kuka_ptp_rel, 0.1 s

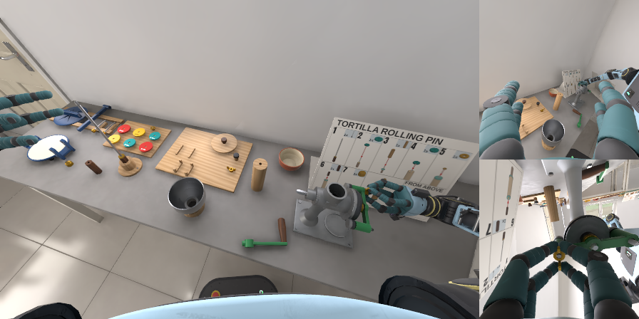R joints 8 79 -55 63 9 95 -37, 350 -414 950, 34 94 0, -93 34 17, 0, tips 18 -7 130, 19 6 130, -19 8 131, -19 -6 131. L joints 3 50 37 100 -47 91 -127, 412 347 1231, 34 -94 -7, -90 -34 26, 112, tips 19 66 131, 19 -66 131, -19 -66 131, -19 66 131. Torso joints 749. Base. Camera 126 -5 1441, 61 -4 -79, -7 -100 0

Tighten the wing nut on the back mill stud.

R: PTP_REL {A1 0.38, A2 -0.09, A3 -0.38, A4 -0.19, A5 -0.01, A6 0.16, A7 5.76}
